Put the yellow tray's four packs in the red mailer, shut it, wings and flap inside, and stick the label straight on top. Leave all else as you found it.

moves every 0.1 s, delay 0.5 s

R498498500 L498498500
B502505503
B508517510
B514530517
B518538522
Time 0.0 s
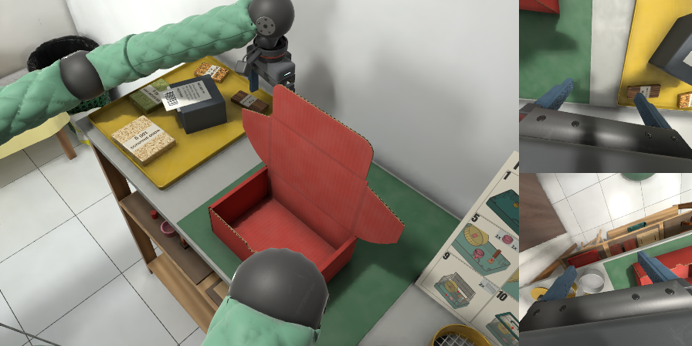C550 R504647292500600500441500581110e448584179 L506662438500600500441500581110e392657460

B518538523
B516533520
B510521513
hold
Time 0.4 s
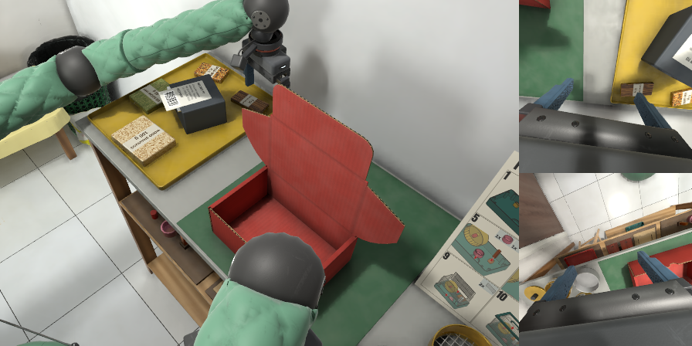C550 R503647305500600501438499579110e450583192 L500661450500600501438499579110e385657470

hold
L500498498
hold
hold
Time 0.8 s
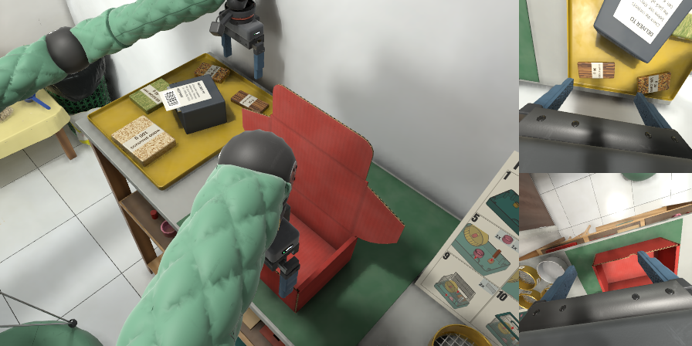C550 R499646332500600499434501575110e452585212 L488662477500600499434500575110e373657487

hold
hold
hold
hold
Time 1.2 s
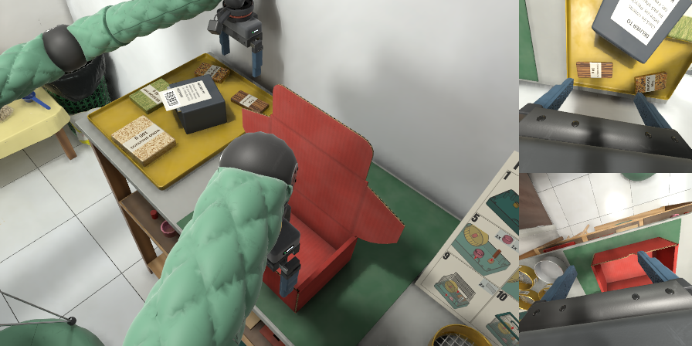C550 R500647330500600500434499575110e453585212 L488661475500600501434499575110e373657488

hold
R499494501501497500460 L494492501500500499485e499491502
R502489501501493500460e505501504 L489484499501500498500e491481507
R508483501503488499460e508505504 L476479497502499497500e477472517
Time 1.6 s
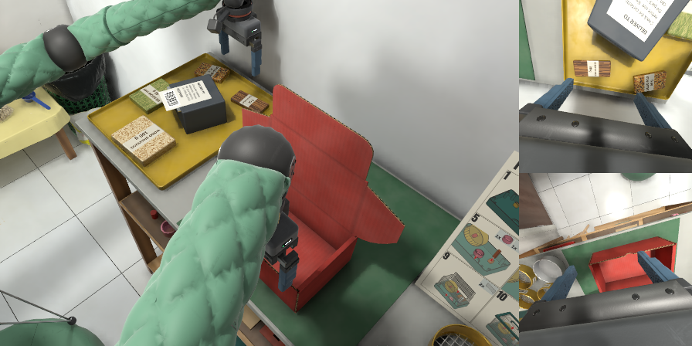C550 R499646331500600500434500575110e453584213 L488662477500600500434500575110e372657488

R514479501504484499460 L464482494503499496500e464467524
R522476502505479500460 L456486494503499496500e453466527
R529476503506475500460 L453492493503499496500e451464524
R534478503506474499500 L452498493503499496500e450466521
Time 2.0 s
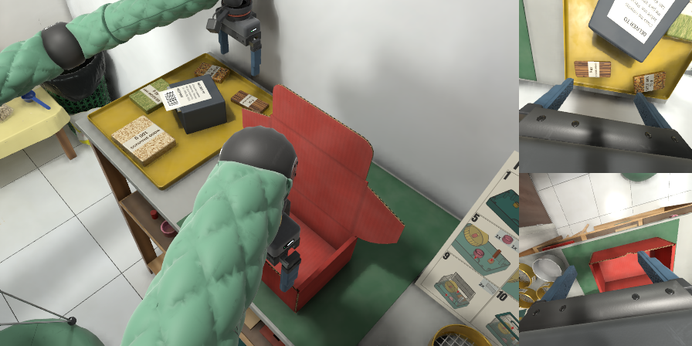C550 R500645331500600501432499573107e453585213 L487660476500600500434500575110e372656489

R536478502506474499500 L452501493503499496500e455481518
R535478502507473499500 L452505493503499496500e461499516
R535480502507473499500 L453509493502499497500e463509515
R536483501506473499500 L454512493502499497500e463511514
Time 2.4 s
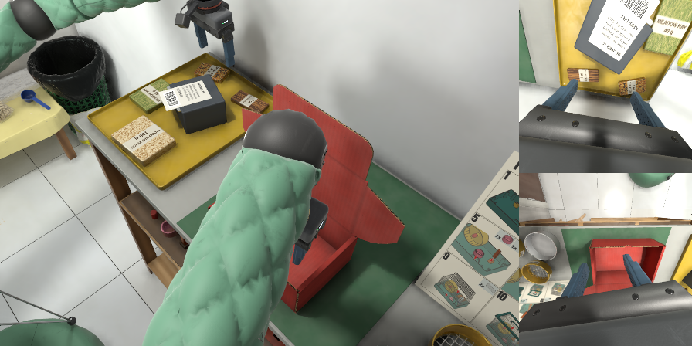C550 R508636332499600508414495551051e455588212 L471654473506600506433500574095e355641499

R537485502506473499500 L454514493503499496500
R539490504507472499500 L454517493504499496500
R537495507507473499500 L456518493503499497500
R537502509507473499500 L459521494503499497500
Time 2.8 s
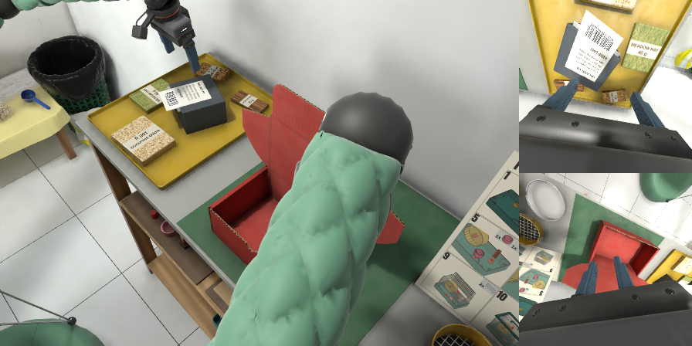C550 R524627333494598517401492512030e461592216 L451656470512599512432500573095e333632508

R533507512506475499500 L466522495503500497500
R524512511505479499500 L478520496502500498500e484510503
R515514509504483499500 L489515498501499498500
R507511506503489499500 L495506499
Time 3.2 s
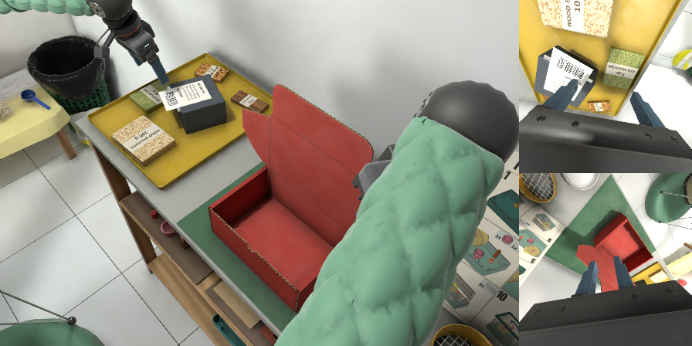C550 R544622335485596523407494465030e470593228 L429664467519597518430500572095e310637515

R500506504502493499500
R497502501
L499499500
hold
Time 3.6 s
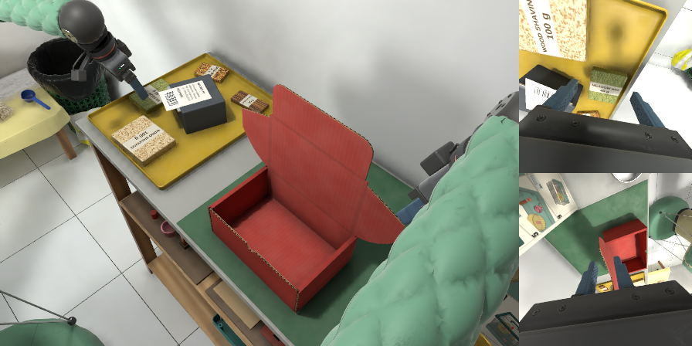C550 R555627339478594524421498438030e476594237 L420672465522595521430500572095e301641516

hold
hold
hold
R498497500 L498498500
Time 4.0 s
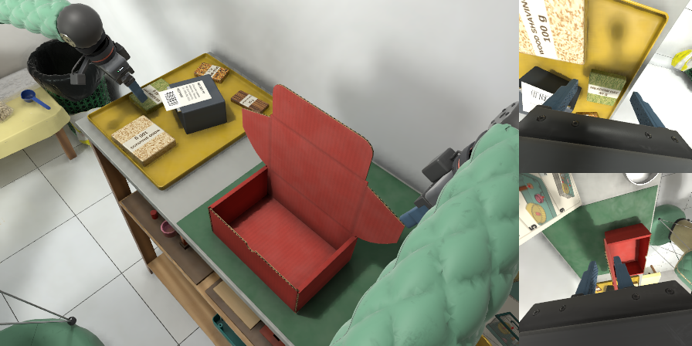C550 R556630341476594525427500431030e478596239 L419673465522595522430500571095e300642517

R497496501 L497497500
R496496501
R497497500
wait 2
L499499500500500500460
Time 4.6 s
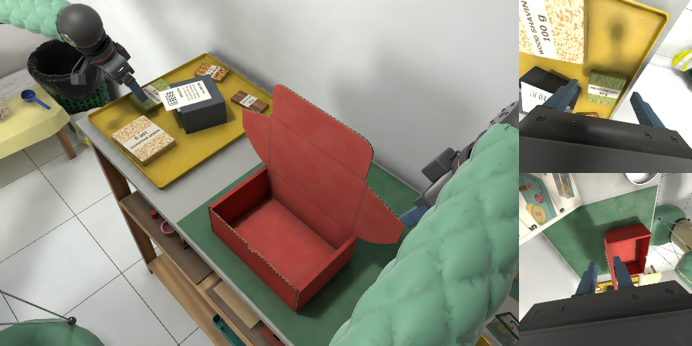C550 R556630341476594525427500431030e478596239 L419673465522595521430500571095e300642517

L499499500500500500460
L498498500500500500460
L498498500500500500480
hold
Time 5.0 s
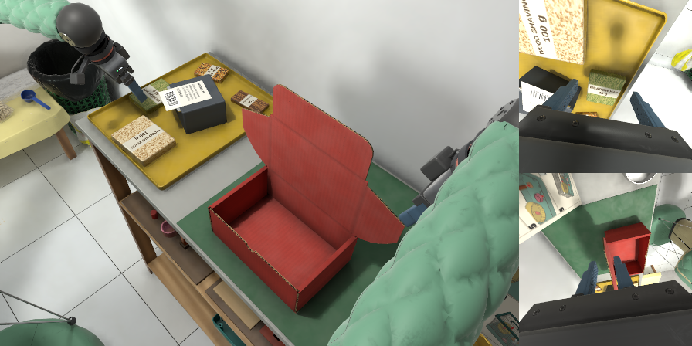C550 R556629341477594525427500431030e478596239 L419673465522595521430500571095e300642517

hold
L499500501
L501505504
L504511507500501500500
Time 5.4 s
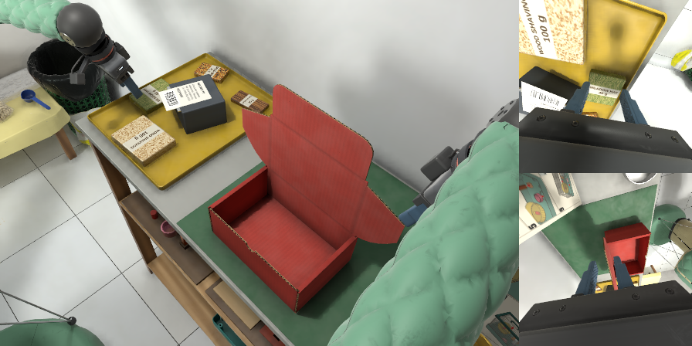C550 R556629341477594525427500431030e478596239 L419673465522595521430500571055e300642517

L506517509
L507520510
L505516508501500500500
L503512505
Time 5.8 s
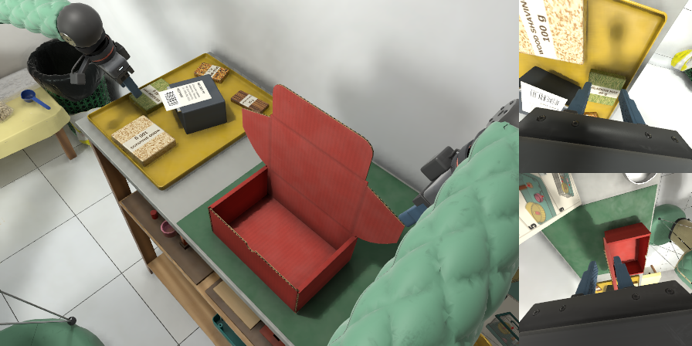C550 R556629341477594525427500431030e478596239 L419673465522595521430500571050e300642517

L501508503
L500507501
L501503499500498500500
L501503497500495500500e510501499
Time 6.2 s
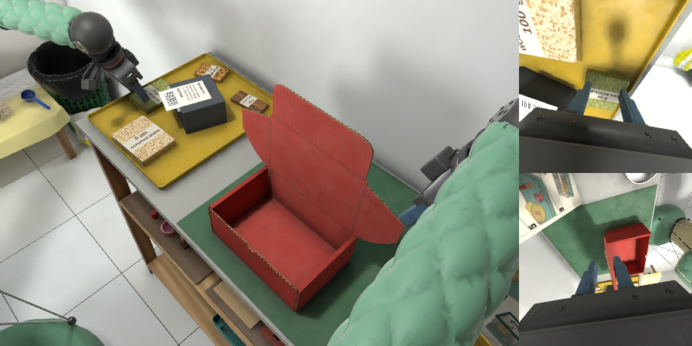C550 R556629341477594525427500431030e478596239 L422682470522595522430500572050e300647517

L502503494500492500500e514498498
L503503492500491500500
L502503493500493500500
L500502496500496500500
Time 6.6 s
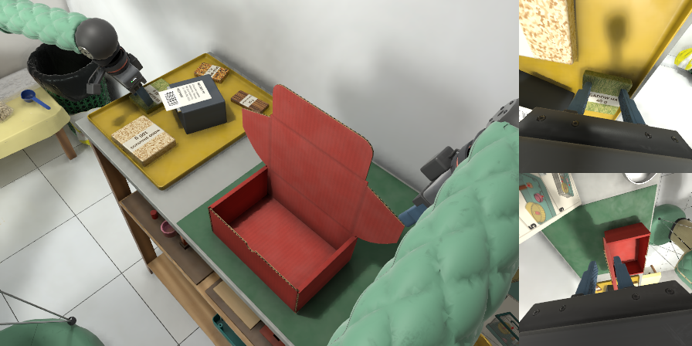C550 R556629341477594525427500431030e478596239 L423684470522595522430500572050e300648517

L499499497
L497495497
L497493497
L497492498
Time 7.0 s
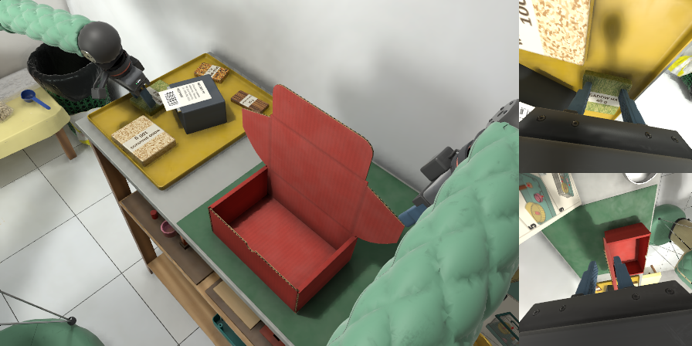C550 R556629341476594525427500431030e478596240 L424684468520595524423500563050e304647517

hold
L498497500
hold
hold
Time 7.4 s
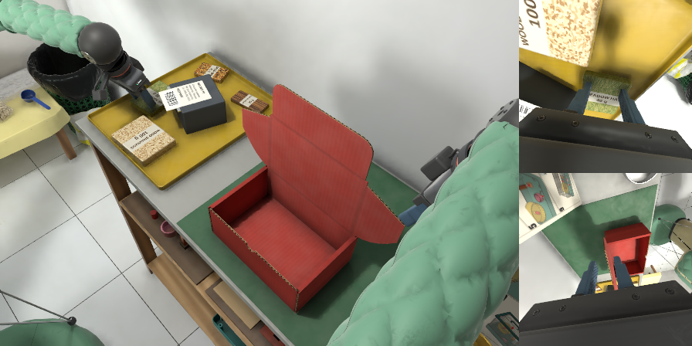C550 R556629341476594525427500431030e478596239 L424683467519595525421500562050e306646516

L498499498500499500540
L497498496500499500540
L496498495500499500540
L495498496499499500540
L496499497499499500527
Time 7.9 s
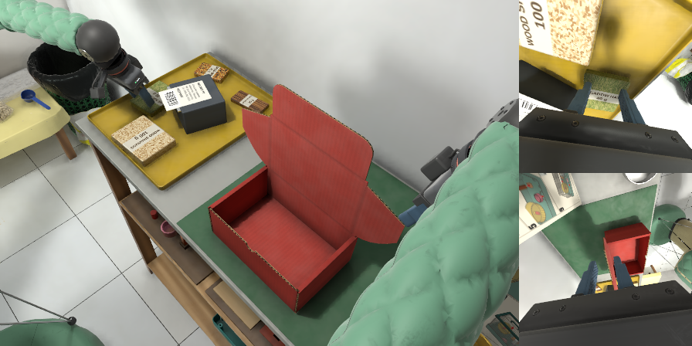C550 R556629341477594525427500431030e478596239 L424682466519595525421500562050e306645516

L497500497
L498503499
L499506501
L500508503
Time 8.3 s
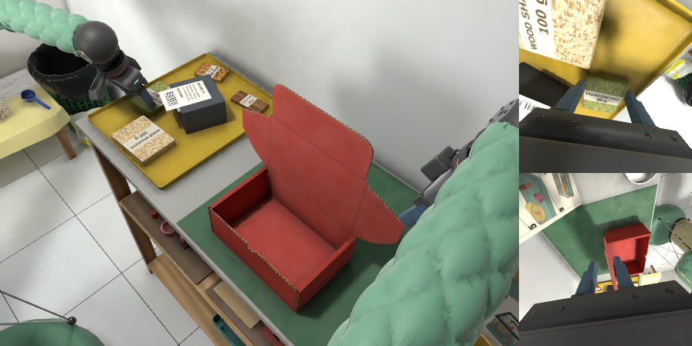C550 R556629341476594525427500431030e478596239 L423682464519595525420500561084e306645516

L501509503
L501509502
L501507502
hold
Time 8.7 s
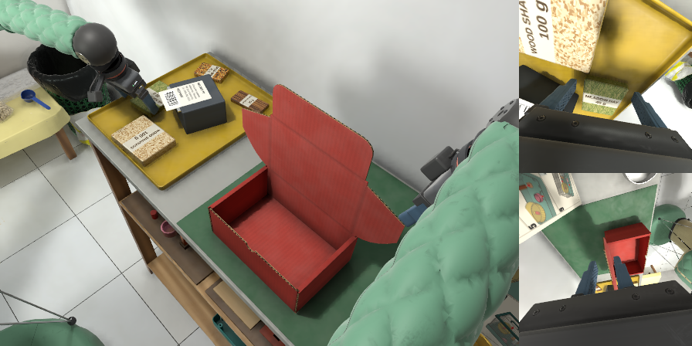C550 R556629341477594525427500431030e478596239 L423683464518595524420500560100e306646516

hold
hold
L498499500500500500460
L498499500500500500460
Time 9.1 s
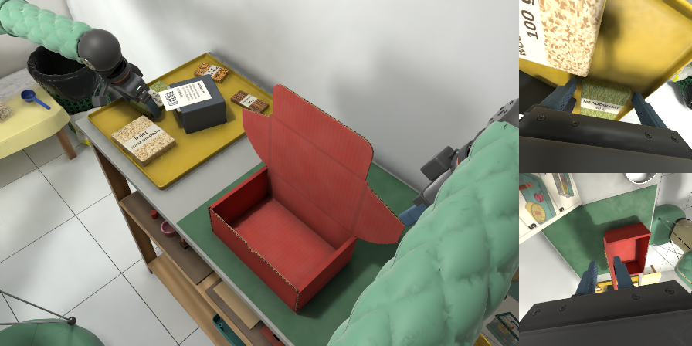C550 R556629341477594525427500431030e478596239 L423687465518595524420500560100e306648516

L499499500500500500460
L499499500500500500490
L499495500500500500490
L498488500500500500490
L495477499e502489499
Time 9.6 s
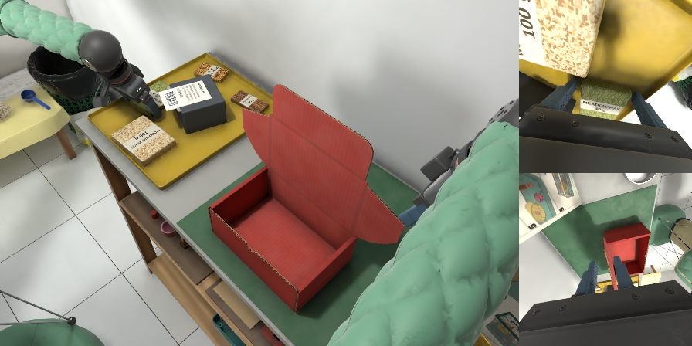C550 R556629341477594525427500431030e478596239 L423688465518595524420500560085e306649516

L490465498e499484499
L485457493500501500500e497481499
L482457484
L487462474500501500500
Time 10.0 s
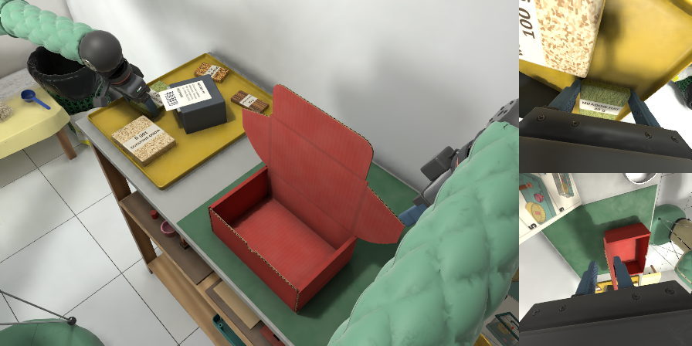C550 R556629341477594525427500431030e478596239 L424687465518595524420500560084e306648516

L500470463500502500500
L513479458
L521486457500502500500e546482487
L525489458500502500500e543469483
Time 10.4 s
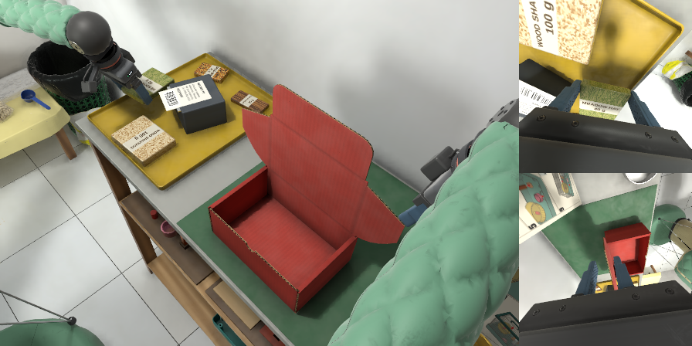C550 R556629341477594525427500431030e478596239 L419672463518595524420500561084e304639516

L527490460500502499500e544471480
L529491459500502499500e548483479
L530493461e550492478
L531494461500502500500e549494477
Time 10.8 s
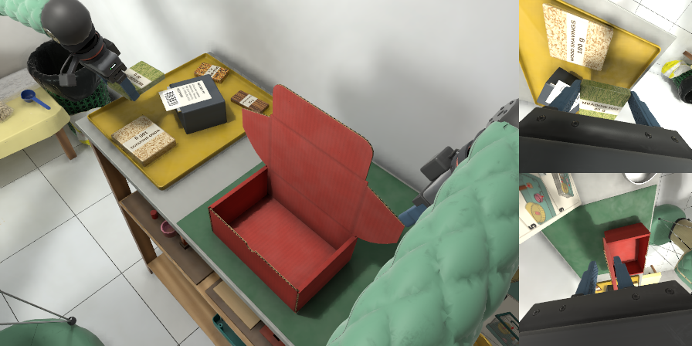C550 R556629341477594525427500431030e478596239 L420661449519595524422500562084e314633513

L531494462e548495475
L532495461500502499500e548496472
L533495461500502499500e546497471
L533495461500502499500e544497469
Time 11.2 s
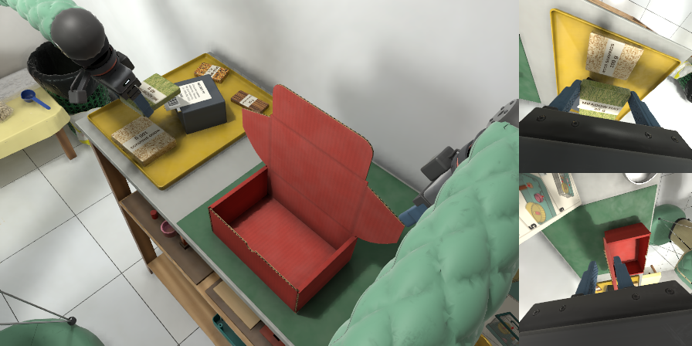C550 R556629341477594525427500431030e478596239 L433657430519595524423499564084e333621505

L533495462500502499500e542498468
L532495463e540499467
L533495463499502499500e539498465
L533496463e538500464
